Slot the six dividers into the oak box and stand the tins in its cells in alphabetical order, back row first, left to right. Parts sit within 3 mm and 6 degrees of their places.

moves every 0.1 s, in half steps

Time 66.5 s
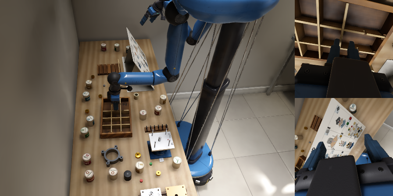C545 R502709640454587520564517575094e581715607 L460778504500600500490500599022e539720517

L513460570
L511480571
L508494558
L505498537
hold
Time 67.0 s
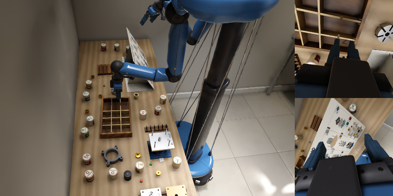C545 R502709640454587520564517575094e581715607 L463773520500600500490500599022e542720516

hold
hold
hold
B497502500
B490507500
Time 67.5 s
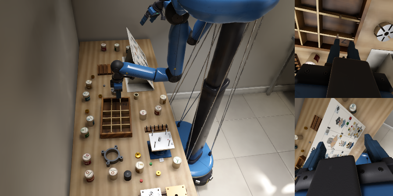C545 R502709640454587520564517575094e581715606 L463773519500600500490500599022e543720515

L501500498 B484512500
B484513500
B490508500
hold
hold
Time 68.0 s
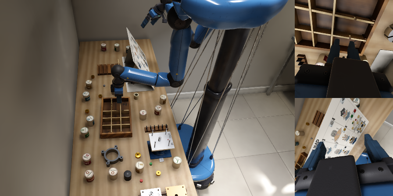C545 R504708629454586521564516575094e582715598 L465773510500600501490499599022e544720507

hold
hold
hold
hold
hold
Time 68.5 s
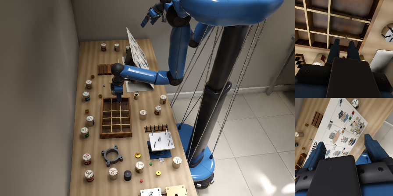C545 R504709633454587520564517575094e582715599 L464773512500600500490500599022e544720508

hold
hold
L499500509500502500500
L498500529500512500500
L496502552500522500500
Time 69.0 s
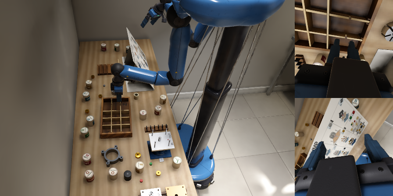C545 R504709633454587520564517575094e582715599 L464773515500600501494500600022e543720508

L492504573500532500500
L487502591500542500500
L478494602500546500500
L467488604502546501500
L463484602502546501500
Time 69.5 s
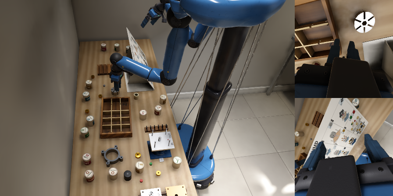C545 R504709632454587520564517575094e582715599 L460772537500600500528500596022e533720510

L464480601500544500500
L469478601501544498500
L478478602503546499500
L494476603502546501500
L505478603500544500500
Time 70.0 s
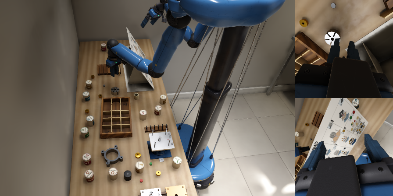C545 R503709632454587520564517575094e582715599 L452767568500600500569500572022e517717522

L507486604500546500500
L502498605502546501500
L502512605503544499500
L507524601501544498500
L509536594500542500500
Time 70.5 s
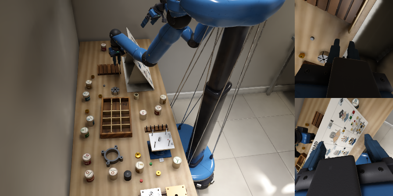C545 R504709632454587520564517575094e582715599 L454768597500600499593500536022e508710539

L508544584502536501500
L507546556502524501500
L502540530502512501500
L500524512
L500508500503502499500
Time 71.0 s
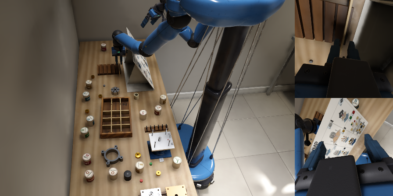C545 R504709633454587520564517575094e582715599 L455779611500600499599500516022e504703550

hold
hold
L499508513
L496520526
L497534524
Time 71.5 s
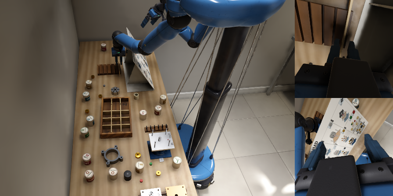C545 R504709632454587520564517575094e582715599 L455781614500600500599500516022e502700553

L498542515
L498534506
L500522500
L501512498
hold
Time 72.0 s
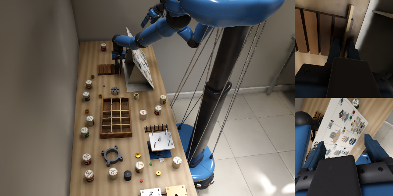C545 R503709632454587520564517575094e582715599 L454789616500600500599500516022e497693559

hold
L500500500500500500478
hold
hold
hold
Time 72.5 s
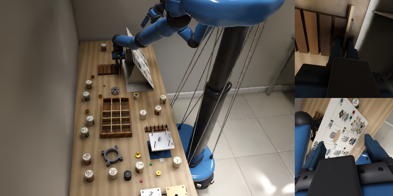C545 R504709632454587520564517575094e582715599 L454789616500600500599500516010e497693560

hold
hold
hold
hold
L500478500
L500452500
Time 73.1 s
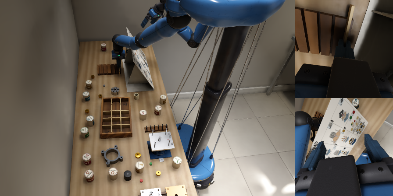C545 R503709633454587520564517575094e582715599 L454787616500600500599500516004e498695558

L501428498
L502412494500498500500
L498414473500488500500
L493426448498478499500
L488444426498468499500
